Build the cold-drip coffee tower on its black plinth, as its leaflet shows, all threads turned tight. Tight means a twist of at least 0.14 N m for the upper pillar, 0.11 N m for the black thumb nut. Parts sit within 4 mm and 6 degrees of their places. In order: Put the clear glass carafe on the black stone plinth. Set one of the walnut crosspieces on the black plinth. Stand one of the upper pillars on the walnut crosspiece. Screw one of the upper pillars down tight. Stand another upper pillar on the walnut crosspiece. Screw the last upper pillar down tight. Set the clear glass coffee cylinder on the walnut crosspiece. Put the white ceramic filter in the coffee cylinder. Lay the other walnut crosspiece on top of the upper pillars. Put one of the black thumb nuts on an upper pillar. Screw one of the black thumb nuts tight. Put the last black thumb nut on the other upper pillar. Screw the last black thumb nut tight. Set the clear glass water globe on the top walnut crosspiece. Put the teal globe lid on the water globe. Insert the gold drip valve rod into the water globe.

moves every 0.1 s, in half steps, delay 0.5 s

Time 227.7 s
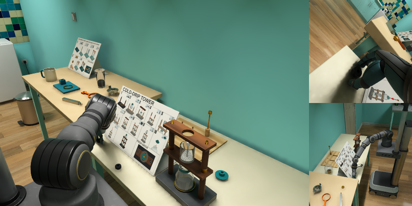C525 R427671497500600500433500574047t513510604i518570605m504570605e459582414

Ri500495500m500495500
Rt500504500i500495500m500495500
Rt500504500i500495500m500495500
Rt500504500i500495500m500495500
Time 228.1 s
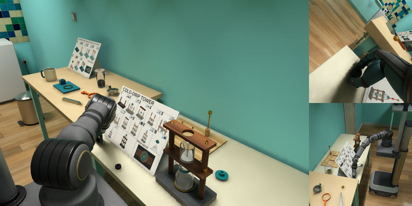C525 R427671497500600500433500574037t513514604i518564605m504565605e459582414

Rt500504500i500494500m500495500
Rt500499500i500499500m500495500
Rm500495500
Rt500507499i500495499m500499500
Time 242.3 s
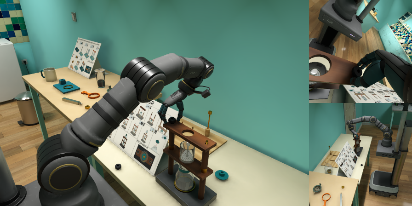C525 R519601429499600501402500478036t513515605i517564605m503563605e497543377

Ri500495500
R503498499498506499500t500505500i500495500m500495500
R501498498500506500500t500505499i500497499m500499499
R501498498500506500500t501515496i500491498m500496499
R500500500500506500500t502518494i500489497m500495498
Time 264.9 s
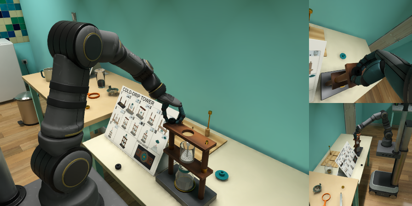C525 R520601429500600500598500482024t513520604i518557605m503557605e464520367

R502500501500608500500t501510498i500493499m500499499
R502500501500622500500t501510498m500498499
R500500500500612500500t503511497i500493498m500497499
R500500500498592499500t504513497i499492498m500496499
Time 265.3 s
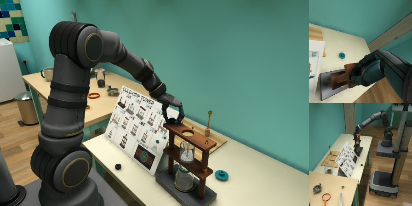C525 R520601429500600500597500477024t513519604i518557605m503554605e464520368

R501500498498574499500t504514496i499491497
R501500498500566500500t505516496i499490497m500495499
R501500498500564500500t505518495i499488496m501494498
R503500499500562500500
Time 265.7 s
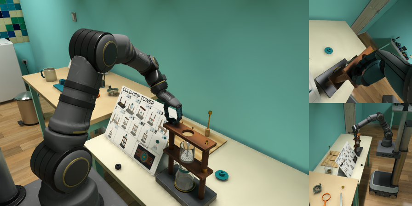C525 R520601429500600501570501428020t511521604i518555605m503554605e470525377

R503500499500562500500
R500500500500560500500t507518495
R500500500502546501500
hold
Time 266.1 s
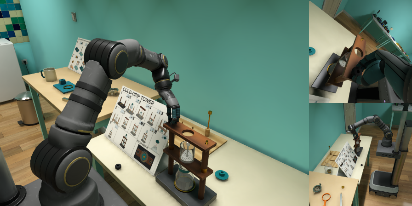C525 R519601429501600500533500406019t510522604i518555605m503554605e475532385

Rt509517495
R500498500500504500500
Rt511518495
hold
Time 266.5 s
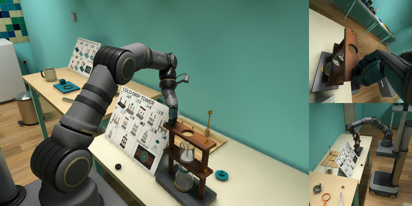C525 R520601429501600500499500400019t509523604i518554605m504554605e479537389

Rt507511497i499493498m500496498
Rt501502500i500499500m500499500
Rt499499500i500501500m500501500
Rt500498500i500501500m500501500
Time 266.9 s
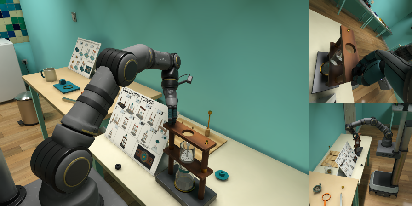C525 R520601429500600500491500400019t508523604i518554605m504554605e480539390

R500490500501500503500t500498500i500502500m500502500
R500464500502498504500t501497500i500502500m500502500
R496436499506490509500t502493500i500507500m500508500
R488416500519476515500t503489500i499513499m500513499
R483408501531464522500i499511500m500511500
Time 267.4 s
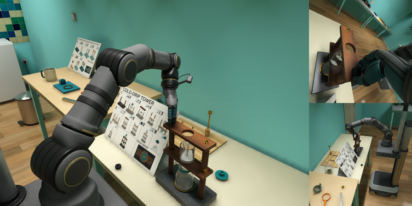C525 R519601429501600500491500400021t508521604i518556605m504555606e480539390

R477410502538454525500t502494500i500506500
R477414502541450525500t502498500
R475418502542446523500
R473420504543444518500
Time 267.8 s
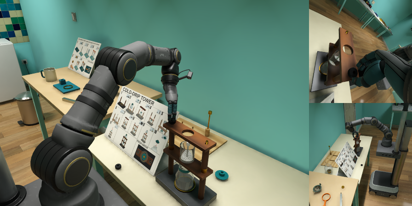C525 R519597430499600501493501400028t509518604i518559606m504559606e479538389

R475422505542442516500
R475422505541442510500
R475422505541442507500
R471424507540440505500
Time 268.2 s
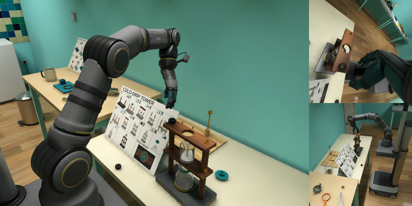C525 R515581431482596520517523404048t512509604i518570605m504570605e476530380

R468430508537438502500
R465438510536436500500
R461446513533436498500
R457452515531436496500
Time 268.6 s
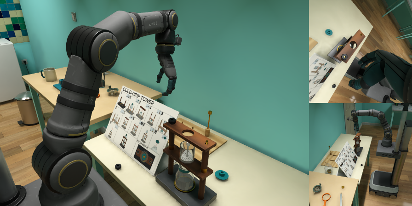C525 R510568432465588533543547423048t512509604i518570605m504570606e471523371

R453460517528436497500
R447468518527434496500
R445474519525432495500
R441482521525432495500
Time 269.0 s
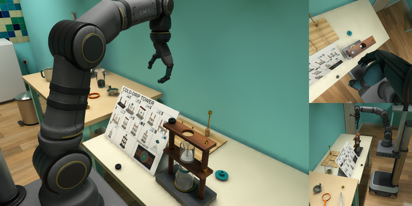C525 R504556434451580536564561453048t512509604i518570605m504570606e466519364

R436488521522432495500
R434492524522432495500
R431496524522432495500
R431500524523432494500
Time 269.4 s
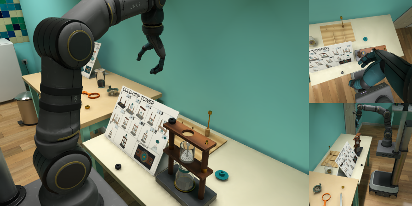C525 R495550436441576529577563490048t512509604i518570605m504570606e461518360

R433506523523432494500
R435512522522432493500
R439520520520432494500
R445530519522432495500
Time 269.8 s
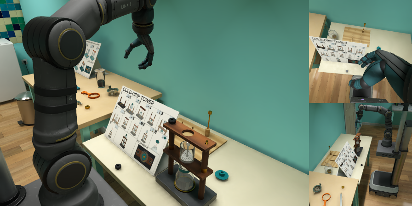C525 R486548439436575516576561523048t512509604i518570605m504570606e458517357

R451544516522432495500
R460558514524432496500
R468578512523432498500
R477600509523432498500
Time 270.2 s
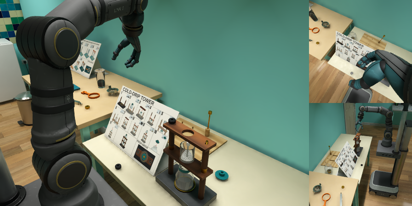C525 R474549442435576500562553558048t512509604i518570605m504570606e456516356

R487620506524434499500
R493632503526436500500
R496638499527438499500
R497640501528442497500e552518534
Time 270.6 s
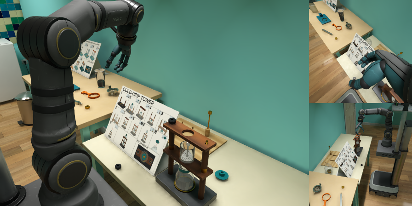C525 R465556445441579484532541585048t512509604i518570605m504570606e456517357

R497640498532444495500
R497640498533448493500
R497640498535450490500
R495640497535452487500
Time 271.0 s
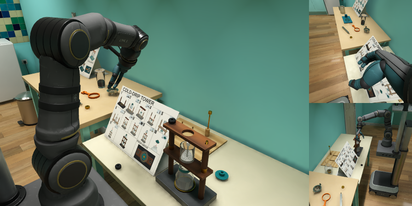C525 R463576446450582474498529596048t512509604i518570605m504570606e459517361

R495640497534452484500
R495638497534452481500
R495638497533452476500
R495632497531454475500
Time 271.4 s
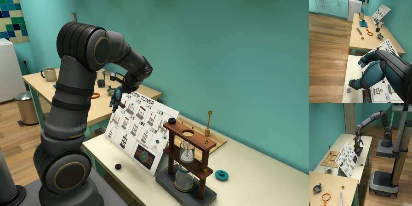C525 R462599446460588475468513594048t512509604i518570605m504570606e468521367

R495620497528458475500
R495610497525462476500
R496602495521464478500
R498596496518468480500
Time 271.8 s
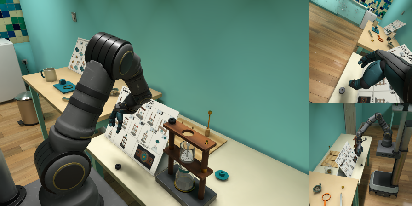C525 R462623446474595483444499583048t512509604i518570605m504570606e479528374

R497584498510474485500
R498566499508482488500
R498540499
R501518498502496497500
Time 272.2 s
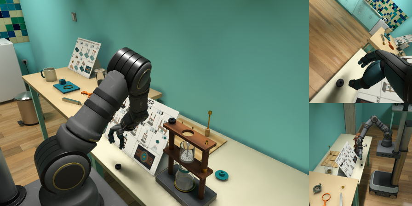C525 R461643446490599494426497567048t512509604i518570605m504570606e489538380

hold
hold
hold
R501518498
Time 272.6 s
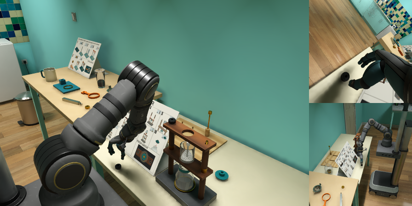C525 R461655446498600499417499556048t512509604i518570605m504570606e494548386

R499538497500498500500
R499550497
R499550497
R501546498
R501542498
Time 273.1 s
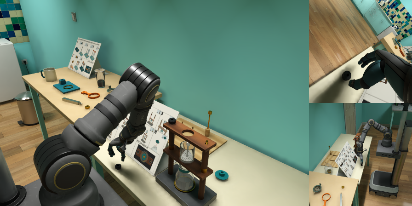C525 R461658446500600500416500555048t512509604i518570605m504570606e494549387

R501530498
hold
hold
hold
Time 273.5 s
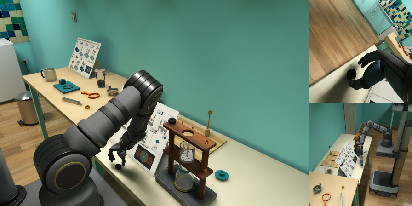C525 R461666446500600500416500554048t512509604i518570605m504570606e496555389

hold
Rt500506501i500495500m499495500
hold
Rt500505500i500495500m500495500
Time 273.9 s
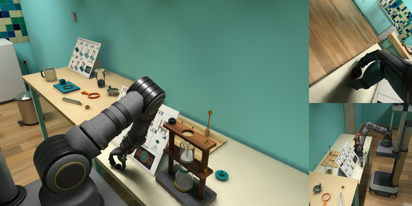C525 R461670445500600500416500554048t512509604i518570605m504570606e498560390

Rt500504500i500495500m500494500
Rt500505500i500495500m500494500
Rt500504500i500495500m500494500
Rt500505500i500494500m500494500
Rt500505500i500495500m500494500
Rt500505500i500494500m500494500
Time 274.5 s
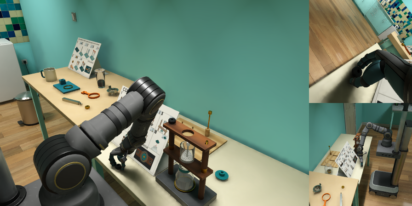C525 R461670445500600500416500554038t513514605i518565605m503565606e498560390

Rt500503500i500496500m500494500
Rt500504499m500499499
Rt501511497i499495498m500498498
Rt501516495i499492497m500497498
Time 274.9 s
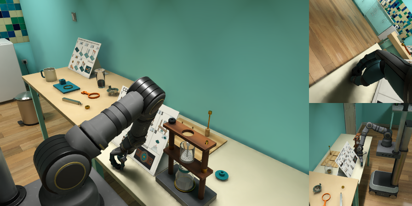C525 R461670445500600500416500554027t513519605i518559605m503558606e498560390

Rt501516495i499491497m500495498
R500490500t501515496i500489497m501494498
R500474500
R500460500
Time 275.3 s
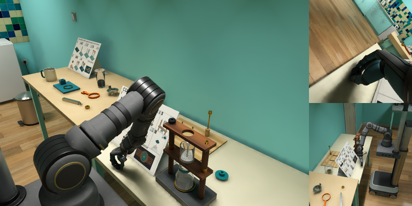C525 R461670445500600500416500554021t513520605i518555606m503553606e498560390

R501456498i499489497
R501464498
hold
hold
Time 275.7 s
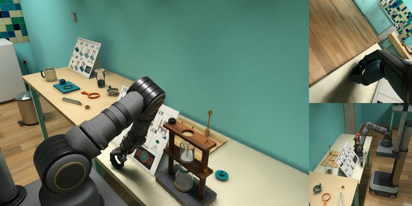C525 R461670445500600500416500554019t513523604i518556605m503554605e498560390

hold
hold
R510472495500504500500
R519444489500510500500
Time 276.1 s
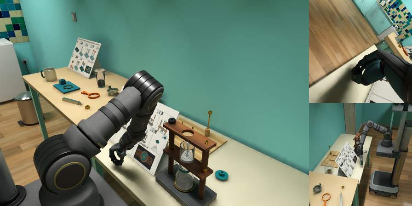C525 R461664445500600500416500554019t513522604i518555605m504554605e496554388

R531410482500514500500e479422452
R537392476500518500500
R543380475499520502500
R545374475499520502500
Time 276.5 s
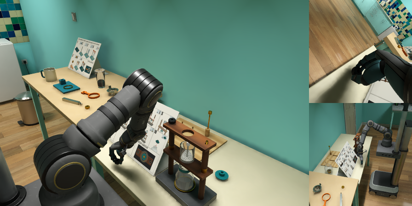C525 R461663445500600500416500554019t513522604i518555605m504554605e496554388

R545372475499520502500
R544372474497520501500
R544374474497520501500
R544374474499520502500
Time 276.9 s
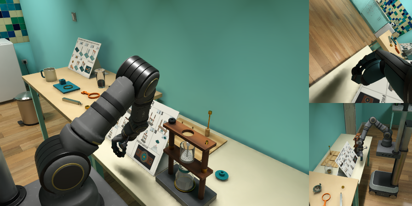C525 R466649443500600500421500561019t513522604i518555605m504554605e494543381

R546374473499520502500
R546374473499522502500
R554378468499522502500
R565386463499522502500
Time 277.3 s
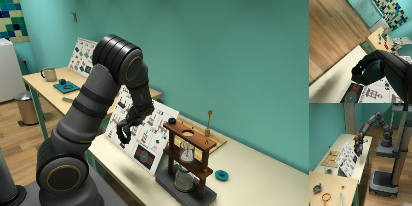C525 R473628439500600500428500570019t513522604i518555605m504554605e484529369

R580402454499524502500
R596422448499524502500
R608450441499524502500
R615472434499522502500
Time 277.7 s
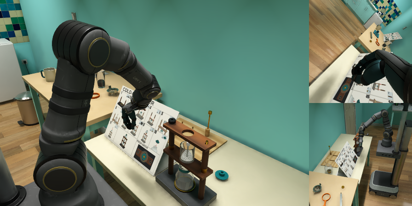C525 R480608434499600499437500578019t513522604i518555605m504554605e470520359

R619488432499522502500
R620496430498520499500
R621500431498520499500
R621500431498520499500t502516496
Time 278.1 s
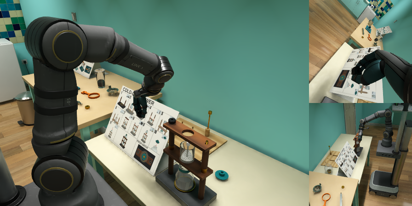C525 R493592427498600499448500585019t513522604i518555605m504554605e459517355

R620500430499522502500
R620500430499522502500
R616504432498520499500
R610510438498520499500
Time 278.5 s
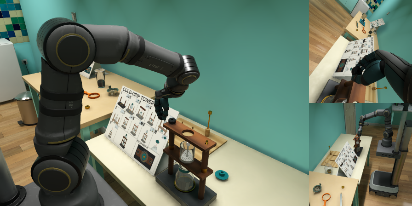C525 R512590416498600499459500591019t513522604i518555605m504554605e464517353

R581526453498516499500
R553536470500512500500
R524532485
hold
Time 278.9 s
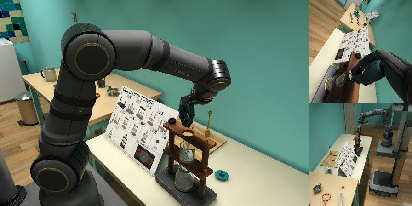C525 R531590405497600499470500595019t513522605i518555606m504554605e474520351

hold
hold
hold
hold
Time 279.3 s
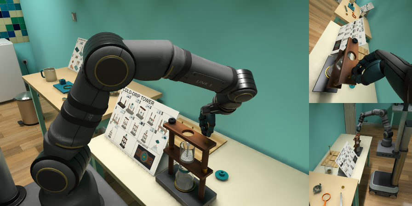C525 R544594397497600499478501598019t513522605i518555606m504554605e483524350

hold
R502502504
R504504505499502502500
R504508505499502504500
R503510502m500496499
R502512501
R502514501500500500500
